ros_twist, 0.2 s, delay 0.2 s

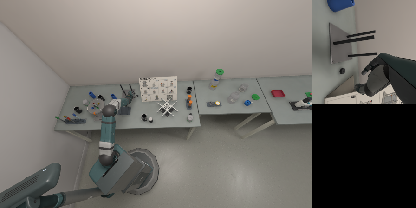R 422 -601 124, -14 -59 -79, 92 -37 11, 18, tips 15 24 124, 15 70 125, 6 44 74. Base. Camera -352 -175 1380, 36 -33 -87, -77 -64 -7

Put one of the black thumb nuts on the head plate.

twist: {linear: {x: 0.057, y: -0.023, z: -0.098}, angular: {x: -0.03, y: 0.18, z: 0.17}}
gripper: {position: 0.018}
thumb: {thumb_x: 0.000, thumb_y: 0.000, thumb_z: 0.000}
index: {index_x: 0.000, index_y: 0.000, index_z: 0.000}
middle: {middle_x: 0.000, middle_y: 0.000, middle_z: 0.000}
cmd_vel: {linear: {x: 0.000, y: 0.000}, angular: {z: 0.00}}
